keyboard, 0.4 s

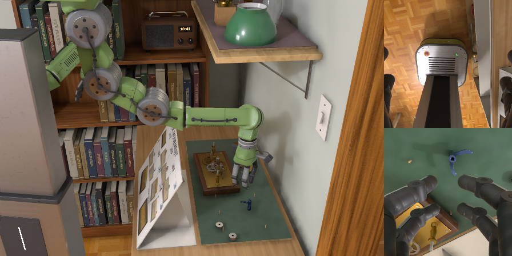R 180 863 1139, -1 100 0, -50 0 -87, 21, tips 19 -19 147, 18 19 146, -18 18 146, -18 -18 147. L -399 723 1520, 0 100 0, 99 0 -11, 126, tips 18 74 147, 18 -74 147, -18 -74 147, -18 74 147. Base. Camera 983, 0 50 87, 100 0 0

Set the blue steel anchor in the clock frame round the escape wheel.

R> d7 f36 s10 e4 x1
